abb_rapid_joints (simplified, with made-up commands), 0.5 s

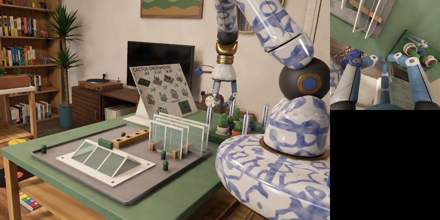R joints -21 35 -71 121 42 55 17, 363 -220 181, -1 1 -100, -1 -100 -1, 15, tips 0 -16 145, 14 8 144, -12 7 144. Torso joints 590. Base. Camera -59 727 410, 56 -79 -25, -80 -59 6
MoveAbsJ [-20.7,35.4,-70.9,120.6,41.7,55.1,17.0], v10, fine, tool0;
g_MoveTo 14.8;
Set_thumb [0.0,-16.5,145.1];
Set_index [13.7,7.6,144.3];
Set_middle [-12.2,7.1,144.4];
Set_torso [589.5];
Set_base [0.0,0.0,0.0];

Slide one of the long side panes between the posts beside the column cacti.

MoveAbsJ [-26.3,40.6,-63.9,112.1,46.6,59.3,29.9], v300, fine, tool0;
g_MoveTo 22.2;
Set_thumb [0.0,-19.3,146.0];
Set_index [16.1,9.4,146.2];
Set_middle [-16.8,9.9,146.3];
Set_base [0.1,0.1,0.0];
